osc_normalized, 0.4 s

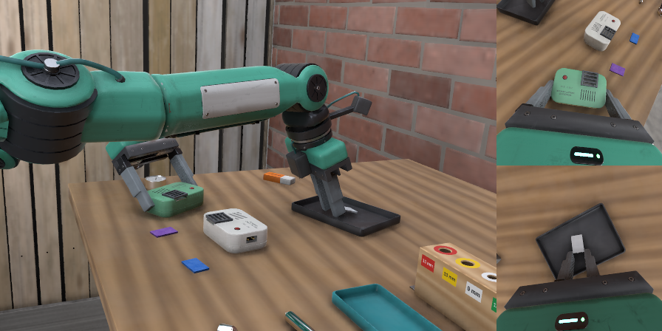R 891 -121 873, 38 5 -92, 13 -99 -1, 21. L 644 -20 872, 40 -55 -74, -81 -58 -1, 96. Camera 492 -905 1171, 30 92 -26, 95 -30 4

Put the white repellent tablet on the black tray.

[0.004, -0.003, -0.026, 0.003, 0.011, 0.003, 0.38, 0.000, 0.003, 0.000, 0.000, 0.000, 0.000, -0.56]
